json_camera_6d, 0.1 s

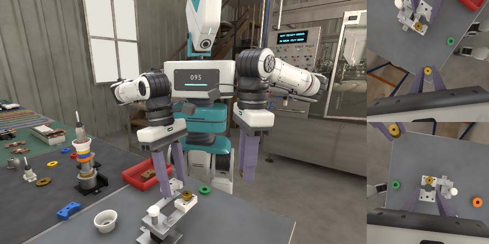R -23 166 505, 18 97 15, -63 23 -75, 51. L 156 125 481, 1 96 28, -2 -28 96, 25. Base. Camera 405, -1 -96 -28
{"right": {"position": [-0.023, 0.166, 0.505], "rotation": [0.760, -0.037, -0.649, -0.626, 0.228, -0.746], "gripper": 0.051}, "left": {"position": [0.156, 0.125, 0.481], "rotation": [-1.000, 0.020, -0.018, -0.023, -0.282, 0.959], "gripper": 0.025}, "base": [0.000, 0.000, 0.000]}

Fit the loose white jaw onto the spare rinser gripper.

{"right": {"position": [-0.023, 0.172, 0.506], "rotation": [0.760, -0.037, -0.649, -0.626, 0.228, -0.746], "gripper": 0.041}, "left": {"position": [0.156, 0.125, 0.481], "rotation": [-1.000, 0.020, -0.018, -0.023, -0.282, 0.959], "gripper": 0.000}, "base": [0.000, 0.000, 0.000]}
